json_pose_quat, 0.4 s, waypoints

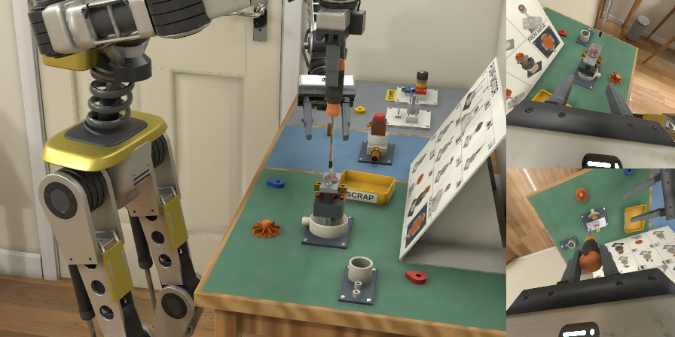R 497 -62 318, 1 0 -100, -14 99 0, 32. L 443 65 156, 34 -71 -61, -90 -43 1, 60. Base. Camera 944 -1324 753, -39 82 -42, 90 43 1
{"right": {"position": [0.497, -0.062, 0.318], "rotation": [0.003, -0.071, 0.997, 0.000], "gripper": 0.032}, "left": {"position": [0.443, 0.065, 0.156], "rotation": [0.238, 0.760, -0.478, 0.370], "gripper": 0.060}, "base": [0.000, 0.000, 0.000]}

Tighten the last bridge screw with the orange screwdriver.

{"right": {"position": [0.497, -0.064, 0.303], "rotation": [0.003, -0.199, 0.980, 0.000], "gripper": 0.022}, "left": {"position": [0.443, 0.065, 0.155]}}
